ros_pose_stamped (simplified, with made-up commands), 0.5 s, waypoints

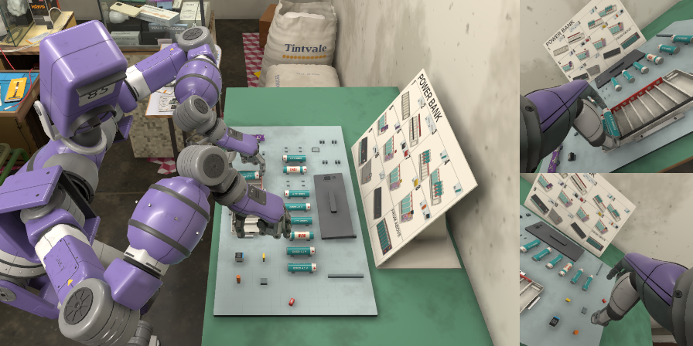R 509 -225 161, 0 -1 -100, 100 0 0, 51, tips 15 2 124, 15 92 126, 6 44 75, -10 41 66. L 467 73 48, 13 0 -99, -99 -1 -13, 41, tips 15 -7 125, 15 -81 125, 6 -45 63, -10 -42 56. Base. Camera 509 -857 911, -1 73 -68, 100 0 -1
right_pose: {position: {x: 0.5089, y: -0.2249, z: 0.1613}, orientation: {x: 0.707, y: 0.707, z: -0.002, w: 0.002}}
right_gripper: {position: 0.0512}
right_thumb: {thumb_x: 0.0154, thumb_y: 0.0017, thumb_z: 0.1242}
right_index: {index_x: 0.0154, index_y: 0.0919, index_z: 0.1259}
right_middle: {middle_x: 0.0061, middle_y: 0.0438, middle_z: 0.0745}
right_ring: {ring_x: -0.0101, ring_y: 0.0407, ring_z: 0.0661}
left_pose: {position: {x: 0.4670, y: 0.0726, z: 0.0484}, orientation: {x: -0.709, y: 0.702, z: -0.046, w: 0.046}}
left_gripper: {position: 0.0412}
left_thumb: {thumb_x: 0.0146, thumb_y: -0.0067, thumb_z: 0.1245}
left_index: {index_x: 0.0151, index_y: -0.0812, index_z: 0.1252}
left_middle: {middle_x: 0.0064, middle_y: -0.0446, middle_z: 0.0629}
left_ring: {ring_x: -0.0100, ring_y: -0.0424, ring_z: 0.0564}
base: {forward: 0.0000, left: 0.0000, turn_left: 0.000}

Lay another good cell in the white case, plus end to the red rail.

right_pose: {position: {x: 0.5089, y: -0.2249, z: 0.1613}, orientation: {x: 0.707, y: 0.707, z: -0.003, w: 0.002}}
right_thumb: {thumb_x: 0.0153, thumb_y: 0.0020, thumb_z: 0.1248}
right_index: {index_x: 0.0155, index_y: 0.0921, index_z: 0.1258}
right_middle: {middle_x: 0.0061, middle_y: 0.0439, middle_z: 0.0746}
right_ring: {ring_x: -0.0101, ring_y: 0.0408, ring_z: 0.0662}
left_pose: {position: {x: 0.4670, y: 0.0727, z: 0.0432}, orientation: {x: -0.710, y: 0.704, z: -0.003, w: 0.007}}
left_gripper: {position: 0.0257}
left_thumb: {thumb_x: 0.0151, thumb_y: -0.0216, thumb_z: 0.1237}
left_index: {index_x: 0.0163, index_y: -0.0676, index_z: 0.1243}
left_middle: {middle_x: 0.0064, middle_y: -0.0446, middle_z: 0.0628}
left_ring: {ring_x: -0.0099, ring_y: -0.0424, ring_z: 0.0563}
base: {forward: 0.0000, left: 0.0002, turn_left: 0.000}
